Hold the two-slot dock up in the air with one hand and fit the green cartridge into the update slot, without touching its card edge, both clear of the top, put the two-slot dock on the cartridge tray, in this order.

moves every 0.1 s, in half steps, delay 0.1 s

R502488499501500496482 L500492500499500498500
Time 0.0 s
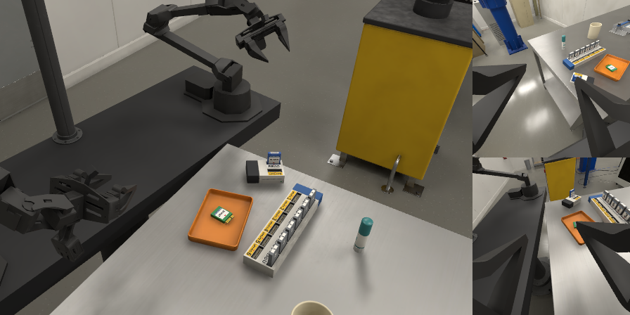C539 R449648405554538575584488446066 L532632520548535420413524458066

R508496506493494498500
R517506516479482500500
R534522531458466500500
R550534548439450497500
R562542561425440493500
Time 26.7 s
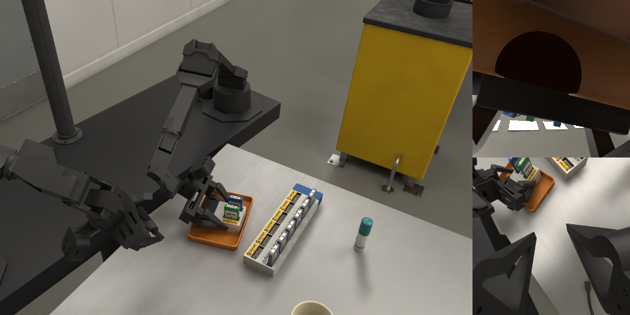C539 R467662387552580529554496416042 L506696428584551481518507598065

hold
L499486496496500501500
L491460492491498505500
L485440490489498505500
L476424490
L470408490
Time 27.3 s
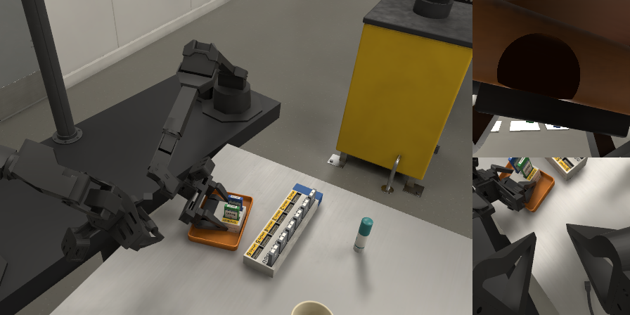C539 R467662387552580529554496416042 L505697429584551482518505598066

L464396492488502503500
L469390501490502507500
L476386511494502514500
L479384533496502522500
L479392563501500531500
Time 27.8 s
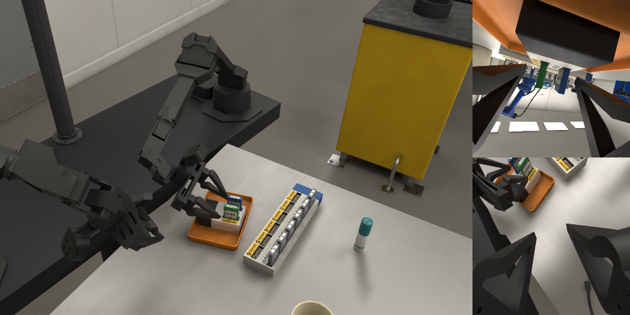C539 R467662387552580529554496416042 L500686429582554482518505598066

L473402585504500534500
L467412600505500538500
L468422597504500534500
L473432583503500530500
L482446560501500523500
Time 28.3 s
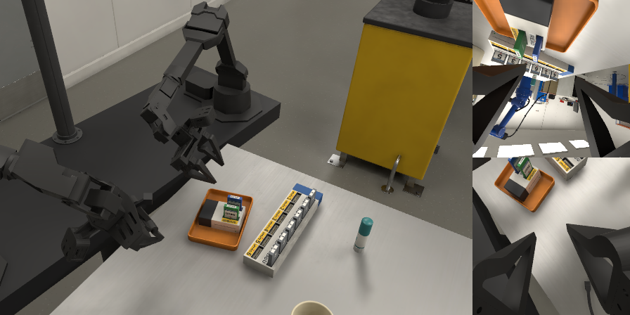C539 R467662387552580529554496416042 L495671447568573487516503599066

hold
L497468518
L498472507
hold
hold
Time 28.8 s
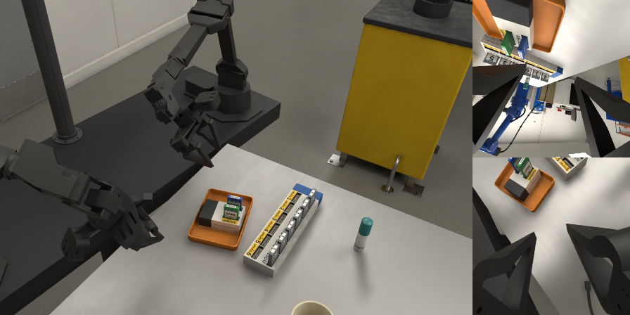C539 R467662387552580529554496416042 L494669452562577489516501599066

hold
hold
hold
hold
hold
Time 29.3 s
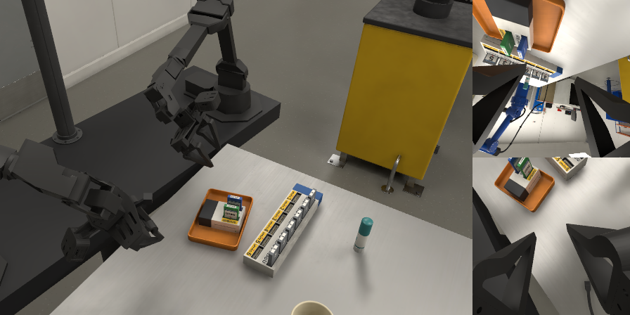C539 R467662387552580529554496416042 L494669453562577489516501599066

hold
hold
hold
hold
hold
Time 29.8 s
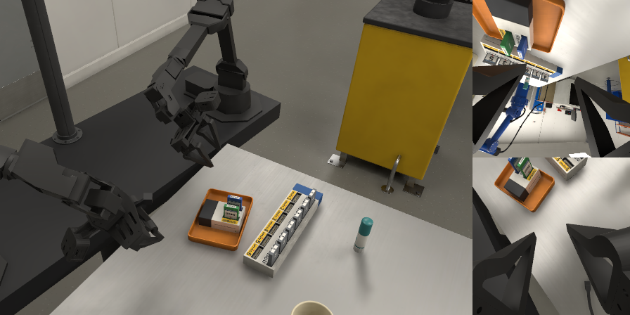C539 R467662387552580529554496416042 L494669453562577489516501599066

done
